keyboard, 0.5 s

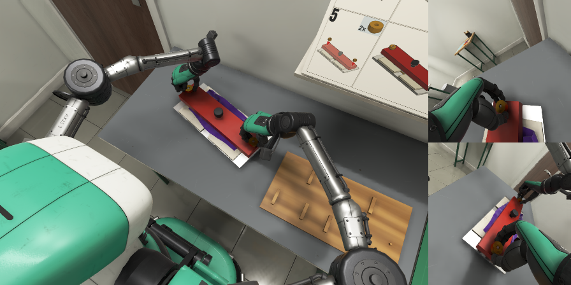R 55 715 353, 1 100 0, -78 1 62, 24, tips 14 26 125, 24 66 125, 6 65 125, -10 40 66, -21 39 59. L -165 714 582, -1 100 -1, 97 1 -24, 24, tips 16 -25 124, 24 -63 126, 6 -65 125, -10 -40 66, -21 -39 59. Base. Camera 783, -9 89 44, 100 10 0

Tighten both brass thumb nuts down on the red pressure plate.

R> s2 e44 x18 thumb 2 12 -4 index -1 -8 -3 middle -1 -7 -2 ring 0 0 -5 little 1 0 -3 L> d1 s1 e45 l1 x18 thumb 1 -19 -4 index -2 5 -3 middle -1 10 -3 ring 0 0 -5 little 1 0 -4
